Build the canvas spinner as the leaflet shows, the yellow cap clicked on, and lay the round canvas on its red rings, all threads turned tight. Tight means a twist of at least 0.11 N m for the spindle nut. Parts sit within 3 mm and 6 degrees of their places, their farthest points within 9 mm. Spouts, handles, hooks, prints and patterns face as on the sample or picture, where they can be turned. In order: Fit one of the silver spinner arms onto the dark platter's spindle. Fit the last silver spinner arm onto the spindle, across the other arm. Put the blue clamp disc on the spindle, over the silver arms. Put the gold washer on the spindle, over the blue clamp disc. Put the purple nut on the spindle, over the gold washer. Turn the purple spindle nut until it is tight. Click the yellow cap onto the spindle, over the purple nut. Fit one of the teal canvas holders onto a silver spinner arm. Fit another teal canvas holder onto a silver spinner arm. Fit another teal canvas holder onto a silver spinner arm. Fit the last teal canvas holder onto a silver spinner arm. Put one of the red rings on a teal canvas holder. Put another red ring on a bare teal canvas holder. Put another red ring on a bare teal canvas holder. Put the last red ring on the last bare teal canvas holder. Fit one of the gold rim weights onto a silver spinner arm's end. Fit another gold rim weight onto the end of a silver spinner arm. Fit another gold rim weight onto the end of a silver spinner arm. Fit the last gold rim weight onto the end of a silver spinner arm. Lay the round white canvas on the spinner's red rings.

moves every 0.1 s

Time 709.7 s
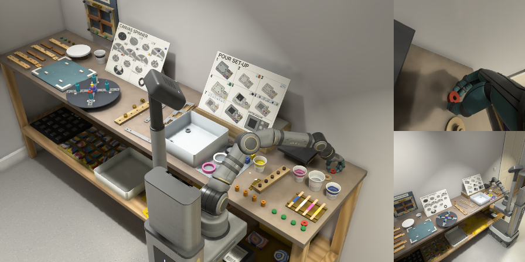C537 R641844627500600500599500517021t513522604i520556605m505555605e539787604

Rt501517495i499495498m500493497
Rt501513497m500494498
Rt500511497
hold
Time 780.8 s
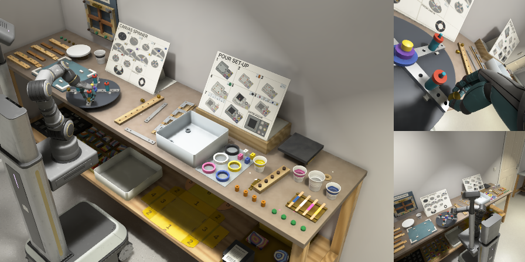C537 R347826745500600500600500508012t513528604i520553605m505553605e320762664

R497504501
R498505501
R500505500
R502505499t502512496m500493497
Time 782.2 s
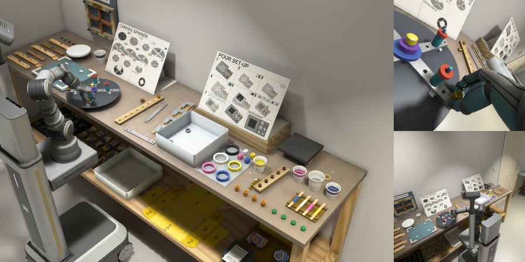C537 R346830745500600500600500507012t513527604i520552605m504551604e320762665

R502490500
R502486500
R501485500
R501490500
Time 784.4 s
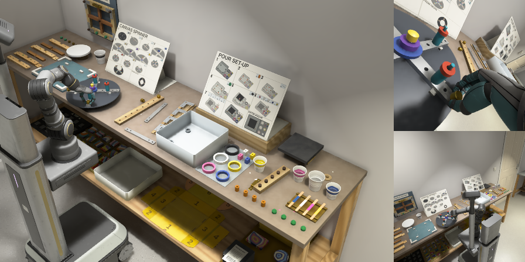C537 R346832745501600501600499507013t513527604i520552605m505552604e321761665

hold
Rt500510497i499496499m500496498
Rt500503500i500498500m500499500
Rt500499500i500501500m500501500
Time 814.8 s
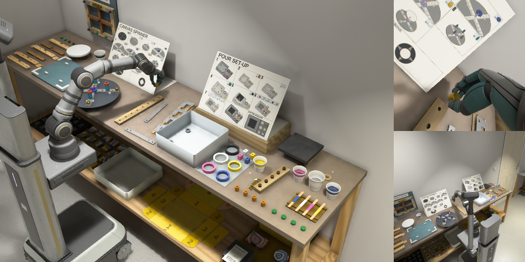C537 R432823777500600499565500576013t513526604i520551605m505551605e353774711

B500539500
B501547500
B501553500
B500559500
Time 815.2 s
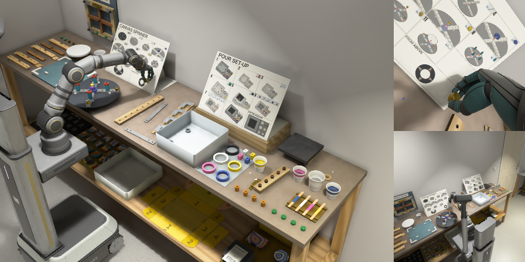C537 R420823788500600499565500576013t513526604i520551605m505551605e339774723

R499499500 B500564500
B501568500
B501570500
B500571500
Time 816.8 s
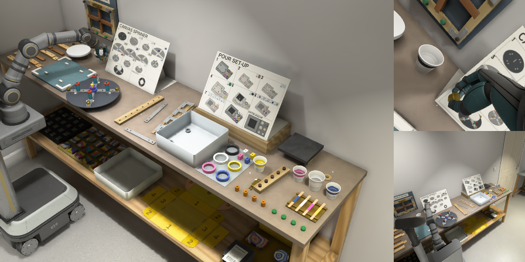C537 R347823851500600499565500576013t513526604i520551605m505551605e269774784

hold
hold
Rt500513496m500494498
hold
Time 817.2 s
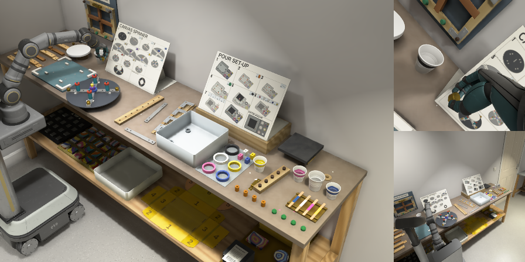C537 R348823850500600499565500576013t513526604i520551605m505551605e269774783

hold
R499500487500505500500
R498500473500510500500
R497500458500515500500
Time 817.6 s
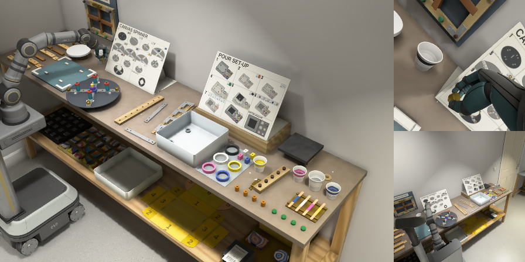C537 R347823848500600499567500574013t512526604i520551605m505551606e267771782

R496500450500518500500
R496501446500520500500
R495501445500520500500
R496502446500519500500
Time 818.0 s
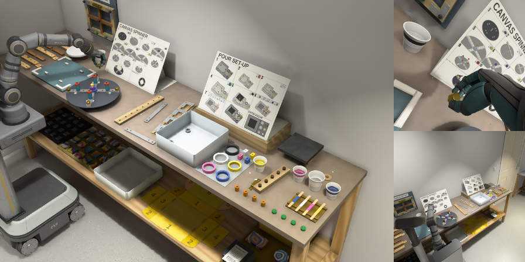C537 R346823830500600500582500557013t512526604i520551605m505551606e258765773

R496503450500518500500
R497505461500515501500
R498506473500510501500
R499505486499505500500
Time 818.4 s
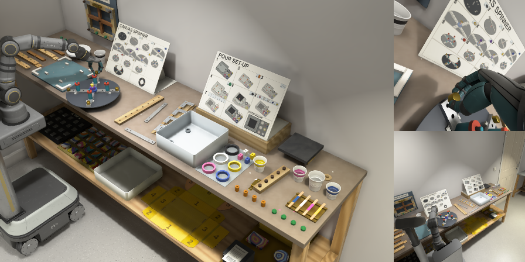C537 R345825812500600501593500537013t512526604i520551605m505551606e252762767

R500502494499502500500
hold
hold
R501500500
hold
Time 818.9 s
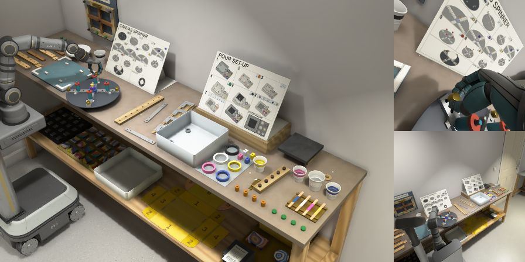C537 R345826811500600500593500536013t512526604i520551605m505551606e252762766

R500503501
R499506502
R500507502
R502506500
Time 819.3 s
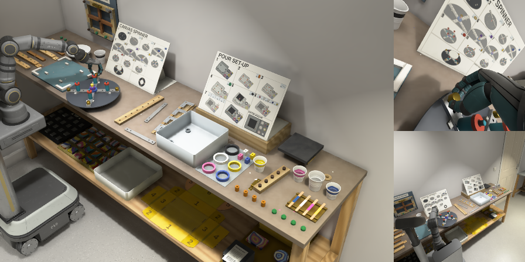C537 R344827811500600500593500536013t512526604i520551605m505551606e252762767

R502506500
R501506500
R500507500
R500506500
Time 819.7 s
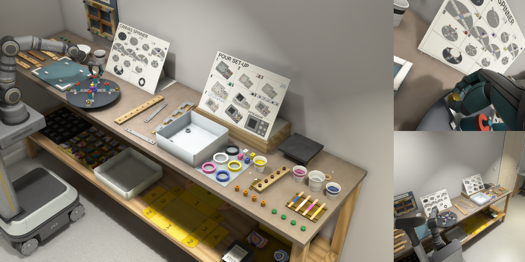C537 R345830811500600500593500536013t512526604i520551605m505551606e253762767

hold
hold
Rt502513496m500493497
hold
hold
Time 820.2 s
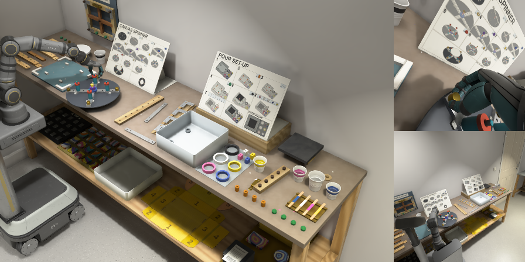C537 R345831811500600500593500536013t513526604i520551605m506551605e253762768

R498500500500498500500
R496500500500496500500
R494500500500495500500
R494500500500495500500
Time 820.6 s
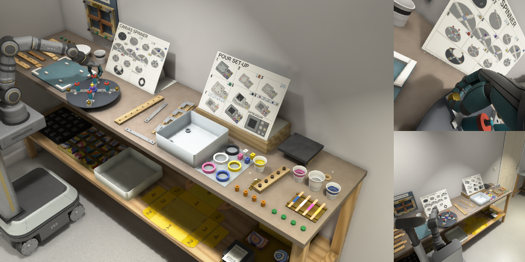C537 R343831811500600500592500540013t513526604i520551605m506551605e252762767

hold
hold
hold
R499500500500499501500
hold
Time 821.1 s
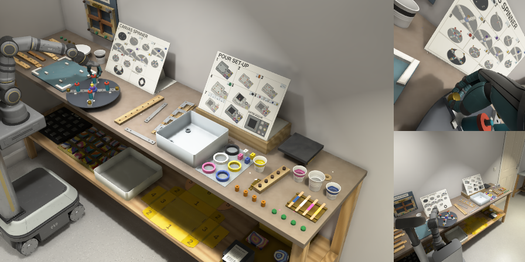C537 R343831811500600500591500542013t513526604i520551605m506551605e252761766

R499500500500499500500
R499500500
hold
hold
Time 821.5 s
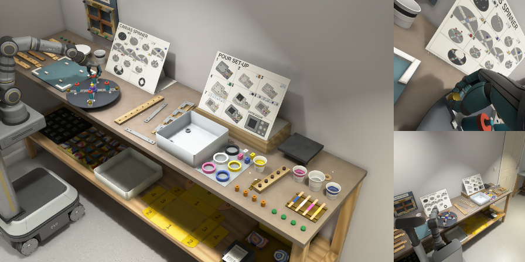C537 R342831811500600500590500543013t513526604i520551605m506551605e252761766

hold
R501500500500501500500
R503500500500502500500
R504500500500503500500
R504500500500503500500
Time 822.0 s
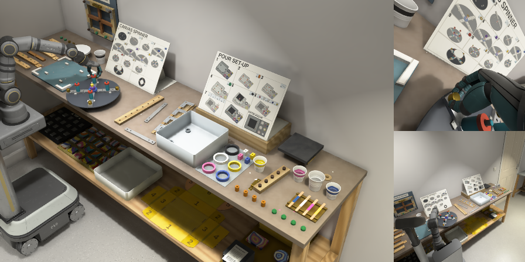C537 R343831811500600500591500540013t513526604i520551605m506551605e252761766

hold
hold
hold
Rt501507499i499496499m500497499
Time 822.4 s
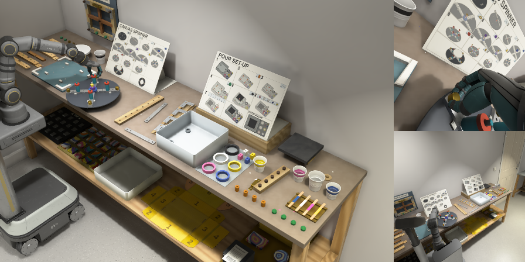C537 R343831811500600500592500539013t513525604i520551605m506550605e252762766

Rt500501500i500501500m500500501
Rt500499500m500501500
Rt500499500i500502500m500502500
Rt500499499i500502500m500503499
Rt500498500i500503500m500503500
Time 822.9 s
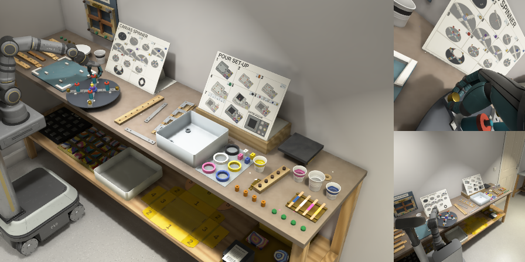C537 R343831811500600500592500539018t513523605i520553605m506553605e252762766

Rt500495500i500505500m500506500
hold
Rt500499500i500503500
hold
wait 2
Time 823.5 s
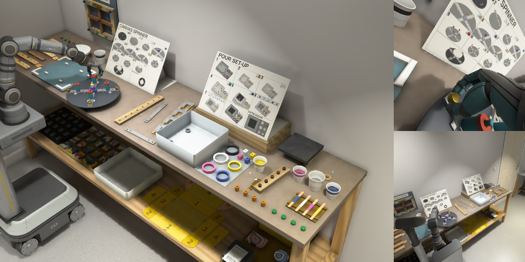C537 R343831811500600500592500539026t513520605i520558605m506559606e252762766

R500485502500502501500
R498472504499504503500t499498500i500502500m500502500
R494468510498509506500
R491477516497514509500
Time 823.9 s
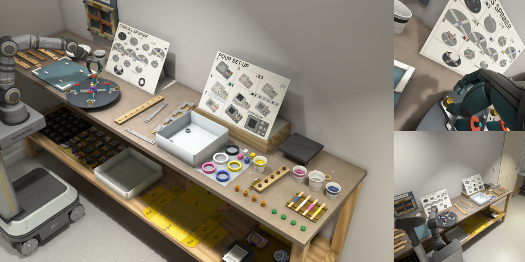C537 R343825812498600499593502537028t513519605i520559605m506560606e251761766

R489488520497518510500
R488496520498519511500
R488501519498519511500
R488503520499519512500
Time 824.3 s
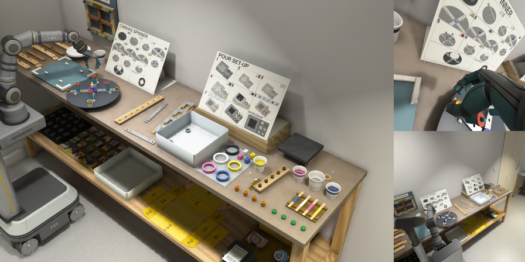C537 R337820819483599498598517512030t513518605i520560605m506560606e254763773

R488504520499519512500
R488504520500519512500
R488505519501519512500
R488504518502518512500
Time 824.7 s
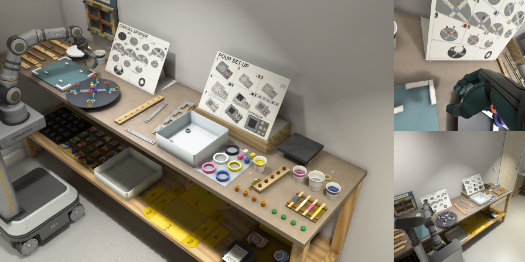C537 R333822826470595502595530491030t512518605i520560605m506560606e258767780

R487504518503518511500
R487504518504518511500
R487504519504519511500
R488504518505519511500
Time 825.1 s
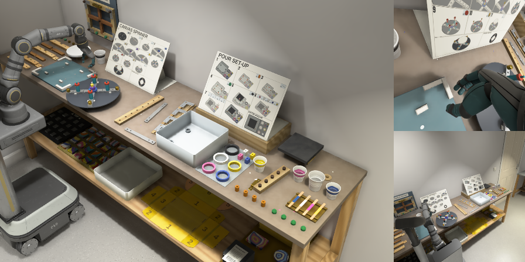C537 R327823834458589516584545469030t512518605i520560605m506560606e261770785

R488504518505519511500
R487504517506519510500
R487504518506519510500
R486505518507518510500
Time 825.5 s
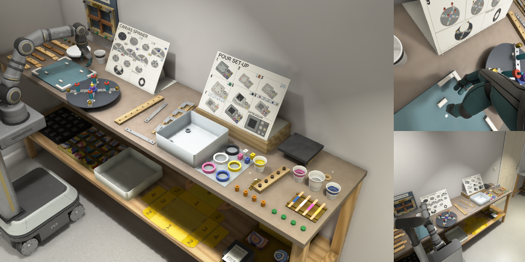C537 R322825841453582533567558454030t512518605i520560605m506560606e263773788

R486505518508518509500
R486504517508519508500
R486504517509519508500
R486504517509519508500
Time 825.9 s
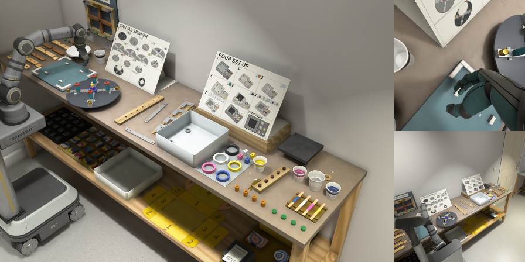C537 R317826847454573549550568447030t512518605i520560605m506560606e262772788

R486504518510519507500
R485504518510519506500
R485505517510518506500
R485504517510518505500
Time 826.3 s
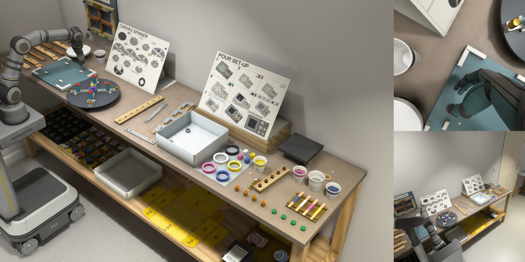C537 R311827856463561570528579446030t512518605i520560605m506560606e259770785

R485504517511519505500
R485504518511519504500
R484505518511519503500
R484506519511518502500
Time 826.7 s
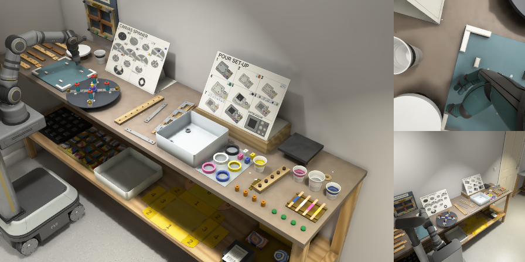C537 R306829863479548585512588453030t512518605i520560605m506560606e254767782

R484508518511518502500
R486510517511517501500
R489513513508514501500
R493515508506510500500
